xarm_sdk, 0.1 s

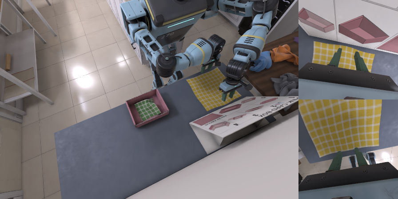R 396 98 69, 8 0 -100, 1 -100 0, 40. L 625 96 70, 32 1 -95, 0 -100 -1, 40. Base. Camera 807 -440 819, -44 13 -89, 39 92 -6
right.set_servo_cartesian([396.2, 98.4, 68.6, 179.8, -4.7, 0.5])
right.set_gripper_position(310)
left.set_servo_cartesian([624.9, 96.1, 69.5, -179.3, -18.9, -0.1])
left.set_gripper_position(310)
base.move(0.0, 0.0, 0.0)

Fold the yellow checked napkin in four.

right.set_servo_cartesian([396.5, 103.7, 38.9, 179.9, -4.8, 0.5])
left.set_servo_cartesian([626.0, 100.7, 39.1, -179.3, -18.4, -0.1])
